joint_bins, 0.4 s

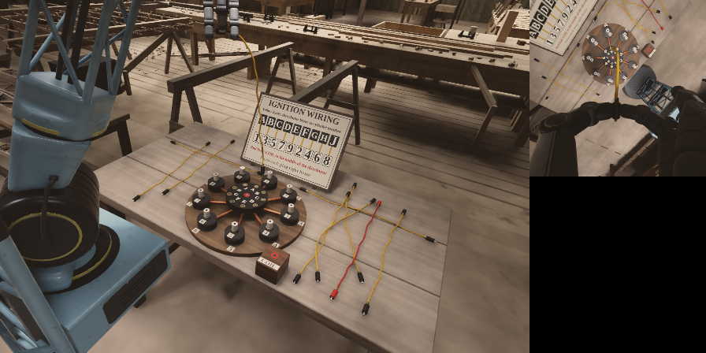R joints 39 21 64 86 158 -93 -8, 634 61 1466, -11 -10 -99, -83 -54 14, 6, tips 0 -17 159, 30 96 176, 0 12 161, -30 96 176. Torso joints 643. Base. Camera -124 -454 1621, 75 35 -56, 46 -88 6

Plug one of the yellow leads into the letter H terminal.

78 153 122 104 95 120 162 0 128 128 128 128 128 128 128 128 128 128 128 128 128 128 128 128
